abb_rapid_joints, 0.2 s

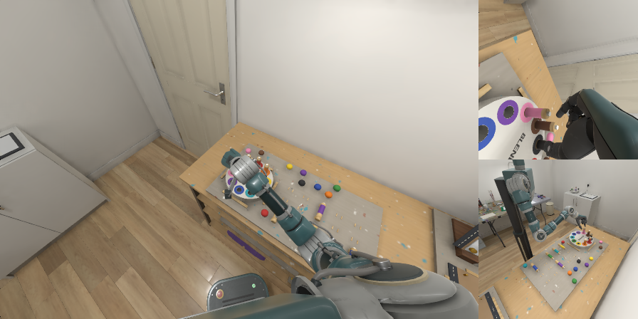R joints 15 18 -30 112 1 -71 -20, 554 -85 139, 41 -41 -81, 72 70 1, 28, tips 15 17 125, 15 76 125, 6 43 70, -10 40 61, -21 40 56. Torso joints 860. Base. Camera 128 -16 715, 61 -12 -78, -19 -98 0
MoveAbsJ [15.3,17.6,-29.6,111.7,0.6,-70.8,-20.4], vmax, fine, tool0;
g_MoveTo 27.8;
Set_thumb [15.4,17.0,124.7];
Set_index [15.2,76.2,125.2];
Set_middle [6.3,43.4,69.9];
Set_ring [-9.8,39.9,61.1];
Set_little [-21.5,39.6,55.6];
Set_torso [859.9];
Set_base [0.0,0.0,0.0];

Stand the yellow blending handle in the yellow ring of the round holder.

MoveAbsJ [11.8,23.5,-19.9,114.4,22.1,-74.0,-21.5], vmax, fine, tool0;
g_MoveTo 29.5;
Set_thumb [15.5,15.8,124.7];
Set_index [15.3,76.9,125.1];
Set_middle [6.3,43.6,72.9];
Set_ring [-9.9,40.6,64.0];
Set_little [-21.4,39.5,57.2];
